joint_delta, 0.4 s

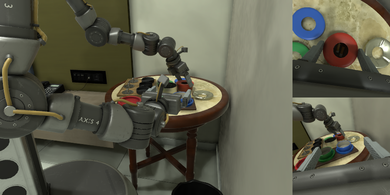R joints -18 6 -1 90 -43 17 -8, 395 -105 270, 72 69 0, 69 -72 0, 110. L joints 27 9 -35 63 -9 -56 -136, 636 176 182, 49 2 -87, 3 -100 0, 85. Torso joints 664. Base. Camera 56 -697 532, 36 85 -38, 91 -40 -4

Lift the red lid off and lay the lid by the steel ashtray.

R499500501503500498502500 L487507539602460413501490 T499 B500500500
